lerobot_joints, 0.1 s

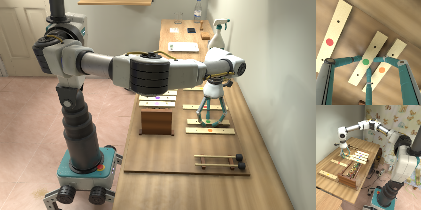R joints 105 34 -109 79 -81 77 -47, 628 -136 25, 0 0 -100, -1 -100 0, 35, tips 0 -28 199, 18 13 198, -18 13 198. Torso joints 252. Base. Camera 433 -977 699, -2 82 -57, 100 3 0
{"j1.pos": 105.0, "j2.pos": 34.3, "j3.pos": -108.7, "j4.pos": 79.2, "j5.pos": -81.5, "j6.pos": 77.1, "j7.pos": -46.7, "grip.pos": 20, "thumb_x.pos": 0.0, "thumb_y.pos": -28.1, "thumb_z.pos": 198.8, "index_x.pos": 17.8, "index_y.pos": 12.8, "index_z.pos": 198.1, "middle_x.pos": -18.4, "middle_y.pos": 12.7, "middle_z.pos": 198.1, "t1.pos": 251.6, "forward.pos": 0.0, "left.pos": 0.0, "turn_left.pos": 0.0}

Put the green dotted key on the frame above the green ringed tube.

{"j1.pos": 108.7, "j2.pos": 34.3, "j3.pos": -108.7, "j4.pos": 80.2, "j5.pos": -79.1, "j6.pos": 79.7, "j7.pos": -46.3, "grip.pos": 12, "thumb_x.pos": 0.0, "thumb_y.pos": -18.1, "thumb_z.pos": 196.8, "index_x.pos": 15.8, "index_y.pos": 5.8, "index_z.pos": 197.1, "middle_x.pos": -16.4, "middle_y.pos": 6.7, "middle_z.pos": 197.1, "t1.pos": 251.6, "forward.pos": 0.0, "left.pos": 0.1, "turn_left.pos": 0.0}
